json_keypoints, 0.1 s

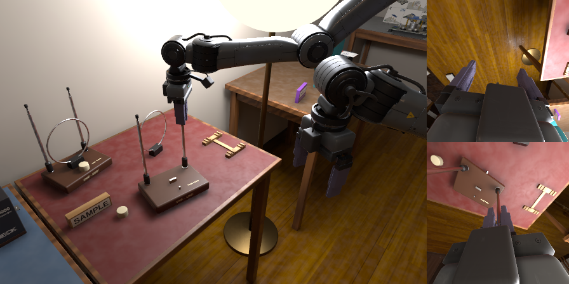R 607 -460 226, 0 0 -100, -56 -83 1, 16. L 462 -37 280, 0 0 -100, 0 -100 0, 94. Base. Camera 861 321 698, -35 -75 -56, -91 42 0
{"right": {"points": [607.6, -459.7, 346.3, 617.2, -445.3, 226.2, 597.0, -475.0, 226.4]}, "left": {"points": [461.8, -36.8, 400.0, 461.8, -93.8, 280.0, 461.8, 20.2, 280.0]}, "base": [0.0, 0.0, 0.000]}

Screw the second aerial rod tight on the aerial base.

{"right": {"points": [608.2, -460.0, 346.3, 610.7, -442.8, 226.2, 605.3, -478.4, 226.4]}, "left": {"points": [461.9, -36.8, 400.0, 461.9, -93.8, 280.0, 461.9, 20.2, 280.0]}, "base": [0.2, 0.0, 0.000]}
